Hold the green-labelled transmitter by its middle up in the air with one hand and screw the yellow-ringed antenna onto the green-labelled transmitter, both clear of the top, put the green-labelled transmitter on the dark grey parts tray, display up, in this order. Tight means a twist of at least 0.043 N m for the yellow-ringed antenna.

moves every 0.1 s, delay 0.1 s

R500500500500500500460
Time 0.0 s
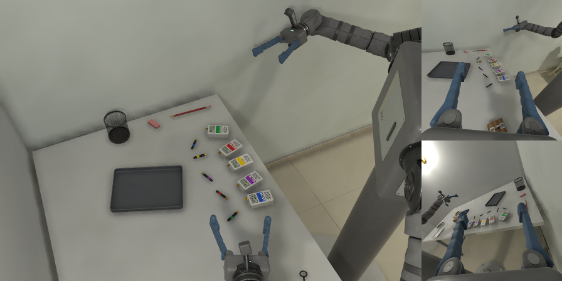C549 R551732552426512434441534573124e673728556 L519729383496524597600507502124e600730297

R499500499500500500460
R498501498500500499460
R495504494501500498500
R491507489502499495460
R484512480504499492460
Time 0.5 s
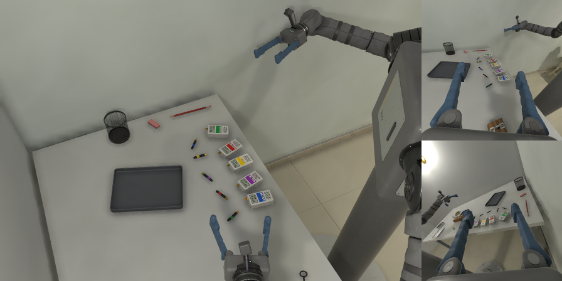C549 R550733551426514434442535573084e673728557 L519729383496524597600507502124e600730297

R476516471506498489460
R469520463508498486460
R463522456509498484479
R460523451510498483500
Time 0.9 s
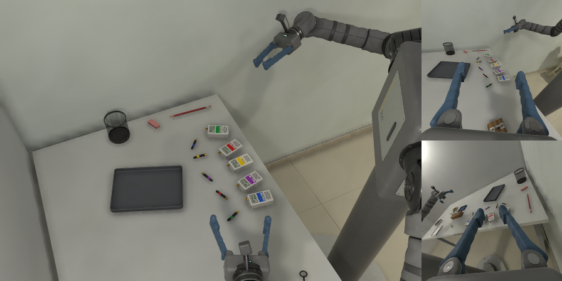C549 R542738542430526434444537574030e667723562 L519729383496524597600507502124e600730297

R458524448511498483500e453479523
R458523448512499485500e446484518
R457522448513499486500e440493511
R457522449514500487500e434502502
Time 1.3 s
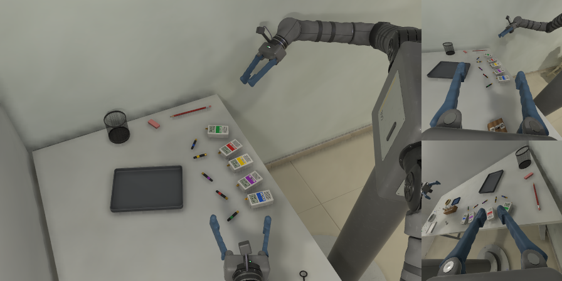C549 R529745526438546436449538577028e651718568 L519729383497524597600507502124e600730297

R456522448515500487500e429509494
R456524448515500488500
R456525449516501488500
R456528450517502489500
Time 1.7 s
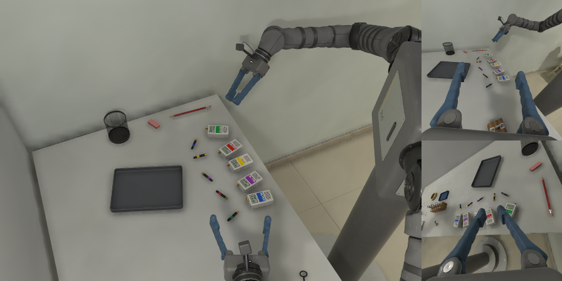C549 R516753510446563444453533582028e628722565 L519729383497524597600507502124e600730297

R457530452519503489500
R459535456520503490500
R462538460521504491500
R467541466521505492500
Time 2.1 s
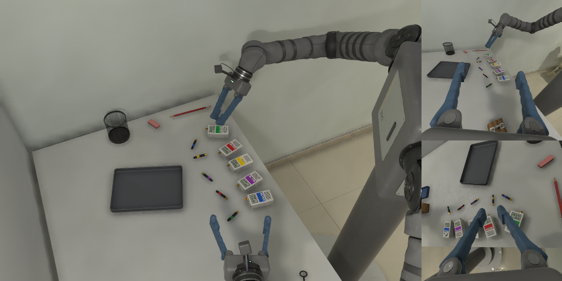C549 R502763495454579459459522588028e604725555 L519729383497524597600507502124e600730297

R472541473520506493500
R478538480518506495500e457496468
R485532487514505496500e466492477
R490524492510504498500e476489487
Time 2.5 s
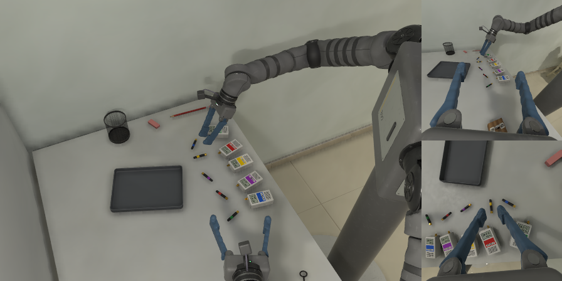C549 R493776486459589478465507593028e589724544 L519729383496524597600507502124e600730297

R495515496506503498500e485490493
R498509499504502499500e491492497
hold
R500502500501500500500
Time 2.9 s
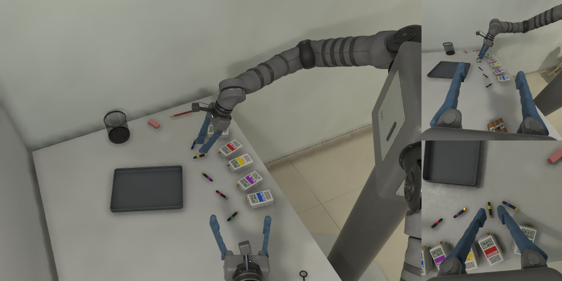C549 R492781485460591486468500595028e585721543 L519729383496524597600507502124e600730297

hold
hold
R500501500500500500490
R500504499
R500509497
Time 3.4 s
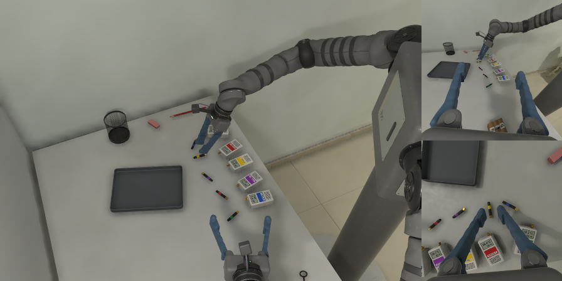C549 R491782485460591487468500595028e585721542 L519729383496524597600507502124e600730297

R501514495
R501517495
R501518495
R500516497
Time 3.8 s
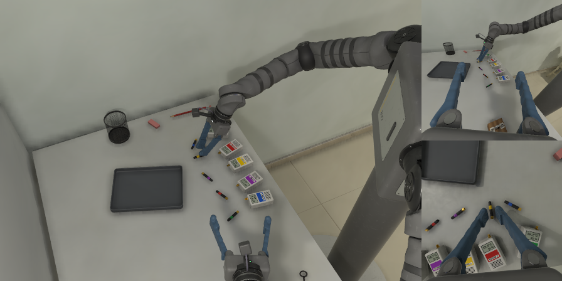C549 R492786483460591487468500595018e585723541 L519729383496524597600507502124e600730297

R500513498
R500509499
hold
R500503500
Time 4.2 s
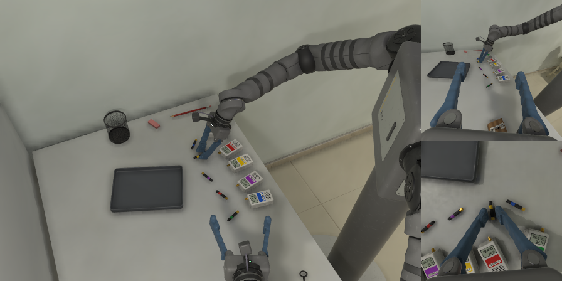C549 R492790483460591487468500595018e586725540 L519729383496524597600507502124e600730297

hold
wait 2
R500501500500499500491
R500501500500499500491
R500501500500500500491
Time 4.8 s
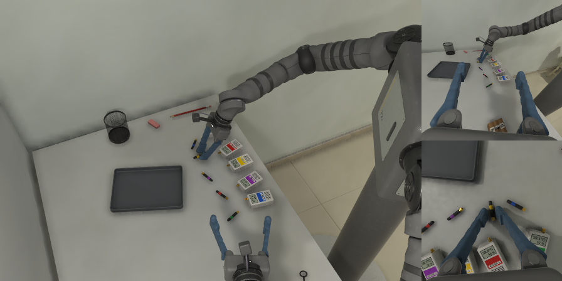C549 R492790483460591486468500595018e586725540 L519729383496524597600507502124e600730297

hold
R500501500500500500492
R500500500500500500491
hold
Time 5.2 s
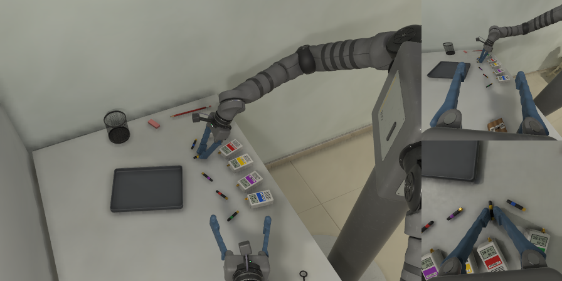C549 R492790483460591486468500595007e586725540 L519729383496524597600507502124e600730297

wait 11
L500500500500500500460
R500498500 L500500500500500500460
R500494500 L500500500500500500460
R500488500499499501500 L499501501
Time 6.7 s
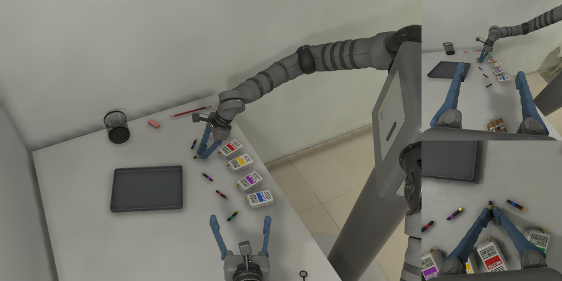C549 R492790483460591487468500595006e586725540 L519729383496524597600507502122e600730297

R500480498499497501500 L498503505499501498460
R501472496499495502500 L495505511499503496460
R503463491499492504500 L491510520498505493460
R507458485498488505500 L485514529497508490460
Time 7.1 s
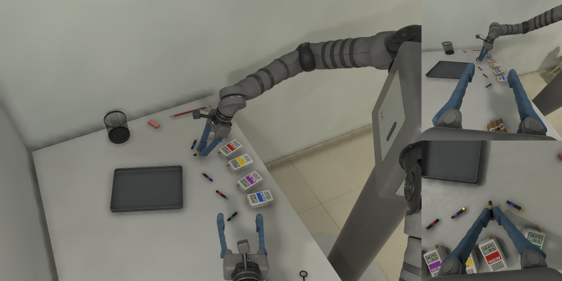C549 R492784482459590485465500594006e586722542 L518730385499524597600505500083e597730298

R512456475497484507500 L479520539496510487460
R515457465496480509500 L474523546494512484470
R521463455496478511500 L472526551493513482500
R524468447496477513500 L473527554492514482500
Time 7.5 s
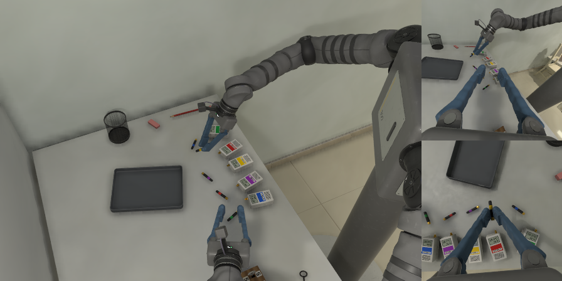C549 R495770474455586475449499586006e587719546 L512736397514527595599490489022e578730308

R528473440496477514500 L477528555491514482500
R530477437497478514500 L482527556490513483500
R529479439497480514500 L490525554489512484500
R527481443497481514500 L497523550489511485500
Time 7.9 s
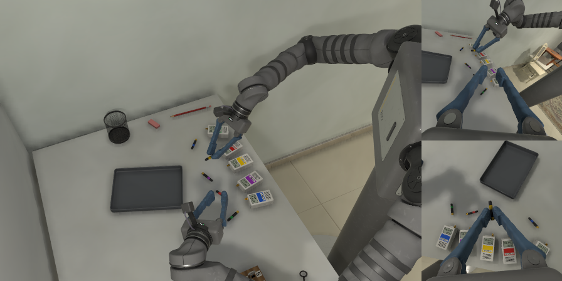C549 R504762456451578461431492572006e588721545 L505745414534530589592469476022e558729326

R522483453497484512500 L502519542491510488500e469496546
R517486463498488509500 L505515534493508490500
R511490476498492506500 L505510523495505494500
R507494486499495504500 L504507514
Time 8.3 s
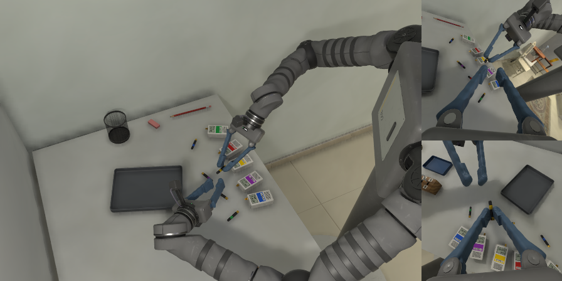C549 R510756441449571451421484560006e587723543 L505751428548533582584454469022e549728339

R503497493
L501502503499500499500
hold
hold
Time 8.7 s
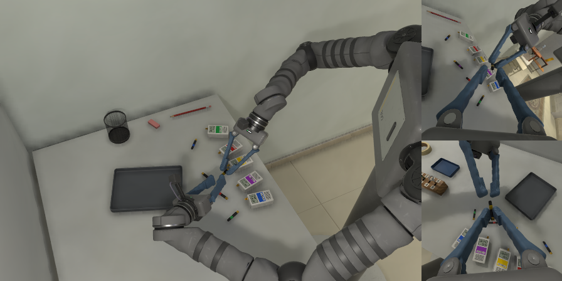C549 R511755439449569449420483557006e587724543 L506752430549533580582452469022e548728340

hold
L501500500
L501500502
L503501504
L505501507501499500500
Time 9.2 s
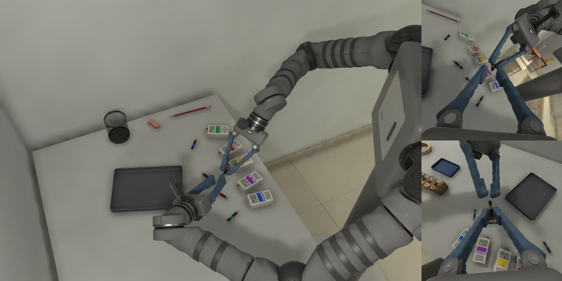C549 R511755439449569449420483557006e587724542 L506752430549533580582452469022e549728340

L506502509
L507503510
L506503510
L506503508
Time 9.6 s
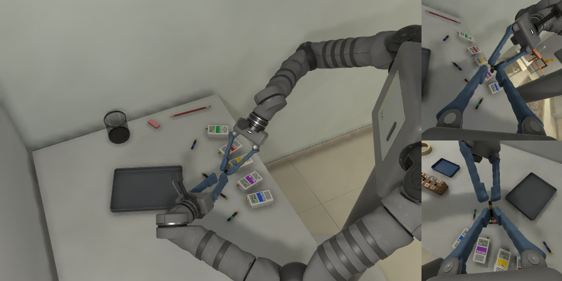C549 R511755439449569449420483557006e587724542 L508753433549533581582452470022e550730341

L504502506
hold
hold
hold
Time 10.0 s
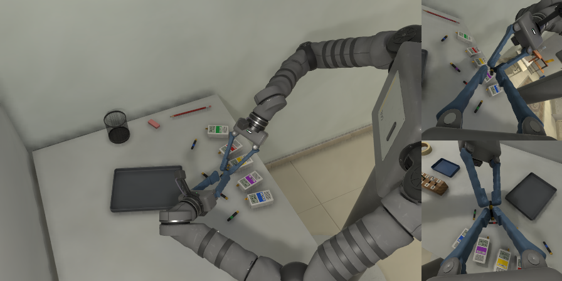C549 R511755439449569449420483557006e587724542 L509754435549533581582452470022e550731341

hold
L500500500500500500478
hold
hold
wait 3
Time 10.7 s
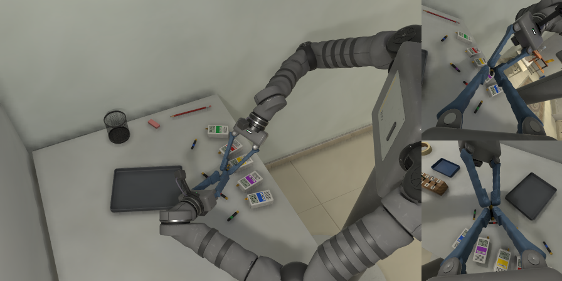C549 R511755439449569449420483557006e587724542 L509754435549533581582452470007e551731341

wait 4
R501500500500500500540
R501500500500500500540
R500500500500500500540
R500500500500500500540
R500500500500500500540
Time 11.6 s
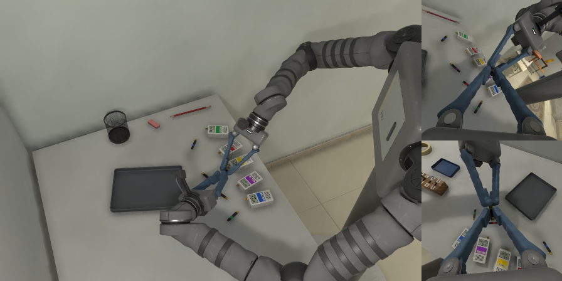C549 R511755439449569449420483557018e587724543 L509754435549533581582452470006e550731341

R500500500500500500527
hold
hold
hold
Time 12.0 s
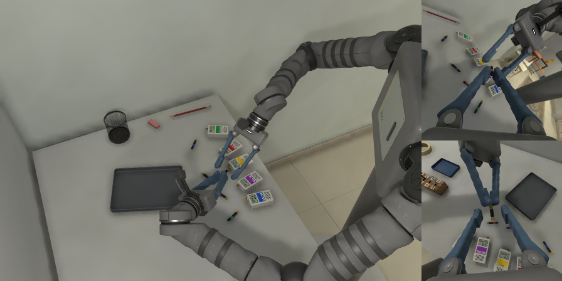C549 R511755439449569449420483557057e587724543 L509754435549533581582452470006e550731341

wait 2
R501500501
R502499503
R504498505
R507497510500501499500 L500500500499499498500
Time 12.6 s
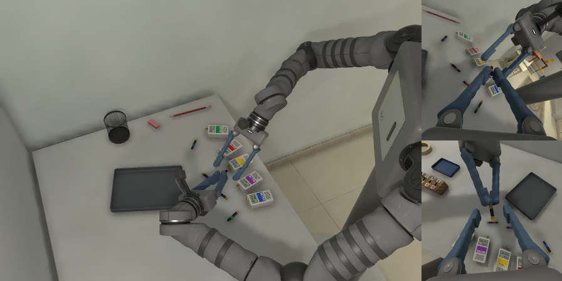C549 R512755439449569449420483557057e588724543 L509754435549533581582452470006e550731341

R510495515500503498500 L500500500497498495500
R512494523500505496500 L500500500494495489500
R514492530500508495500 L500500500490493483500
R513492539501512492500 L500500500486490475500
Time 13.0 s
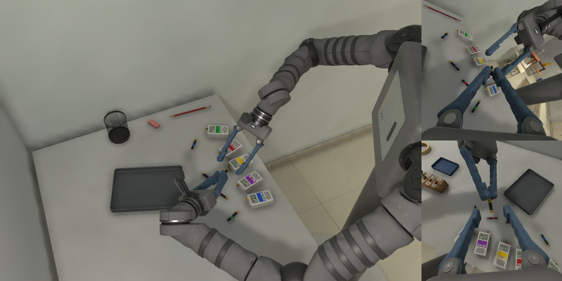C549 R515753445449570451422485561057e591722548 L509754435548533581579443476006e551731341

R511493546501516491500 L500500500481488468500
R506495553501519489500 L500500500478485463500
R502497559501520489500 L500500500476484460500e501503503
R497500564500521489500 L500500500475483458500e502504503
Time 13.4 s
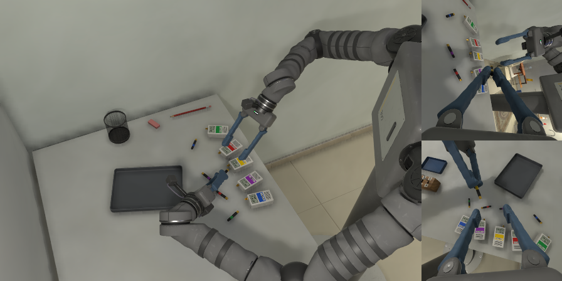C549 R518751461448576461433492574057e597717555 L509754435548533581554416502006e551731341

R493504567501522489500 L500500501474483457500e502504504
R490508568501523489500 L500500501474483456500
R487512568501524490500 L500500501474483456500
R486516566501524491500 L500500500474482456500
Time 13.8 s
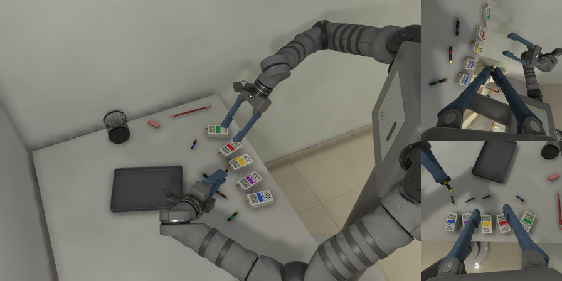C549 R516753482449582474453499588057e603713561 L509754435549533581507406534006e551732343

R485522563501524492500 L500500500474482456500
R485527558501524493500 L500500500474483457500
R486533551502524494500 L500500500475483457500
R488537543502523494500 L500500500476484458500e502504504
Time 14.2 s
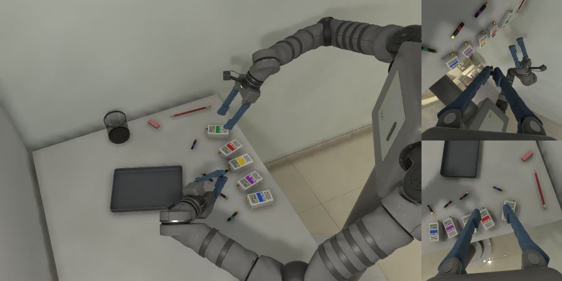C549 R511761501452587487477501597057e606713563 L509754435549533581458428554006e551732343

R491539534502522495500 L500500500477484461500
R493535525502519496500 L500501500480487467500
R495530517502515498500 L500500500484490473500
R497523510501511499500 L500500500489493481500
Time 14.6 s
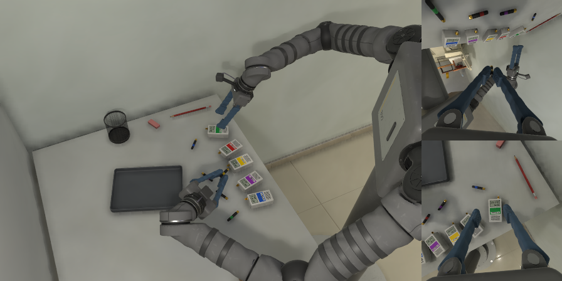C549 R508772510455589499499500600057e605716560 L509754435549532581427463558006e552734344

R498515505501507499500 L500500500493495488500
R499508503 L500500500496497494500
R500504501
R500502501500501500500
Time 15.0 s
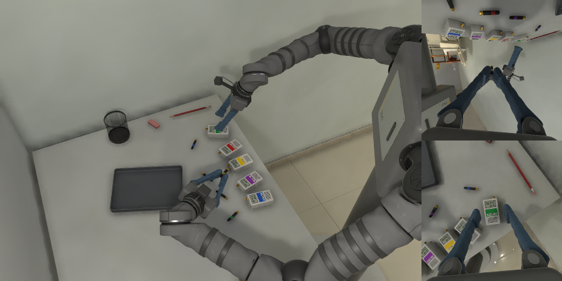C549 R508776512455589502505500600057e604718559 L509754435549532581422475557006e552734344

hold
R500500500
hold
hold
